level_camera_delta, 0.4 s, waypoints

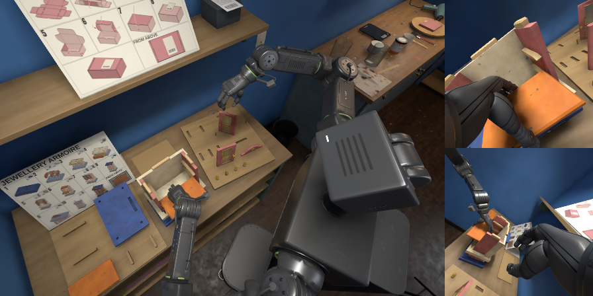R 44 596 552, -19 98 -10, -86 -21 -46, 33, tips 12 17 104, 20 62 105, 5 62 105, -8 34 55, -18 33 50. L -129 882 309, 6 99 14, 66 6 -75, 81, tips 12 15 101, 18 -91 104, 3 -90 106, -11 -90 102, -24 -85 88. Base. Camera 1069, 3 85 53, 100 -4 0

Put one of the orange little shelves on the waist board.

R500500500t500500500i500500500m500500500r500500500l500500500 L470502535500500500497t498491502i500507503m500505500r500507502 B500500500
